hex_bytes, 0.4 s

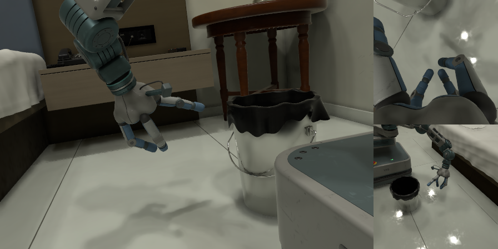R -91 200 724, 31 89 34, -89 40 -22, 128, tips 0 -126 136, 21 0 158, 0 21 158, -21 0 158. Camera 384, -3 23 97, 99 12 0

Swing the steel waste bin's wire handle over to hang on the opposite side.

8768C29B3800800800333800800800800800800800800800800800800
